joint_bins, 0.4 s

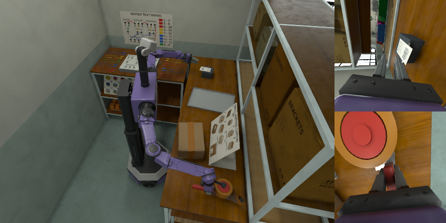R joints 76 84 98 68 -62 -89 -158, 475 -659 53, 16 -3 -99, -21 -98 0, 26. L joints 44 98 112 70 26 -47 -3, 531 670 162, 94 -22 -25, -24 10 -97, 24. Torso joints 788. Base. Camera 226 -1143 1276, -1 69 -72, 100 0 -1

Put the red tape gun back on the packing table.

122 125 120 124 126 145 121 45 129 125 127 124 128 126 128 65 128 128 128 128
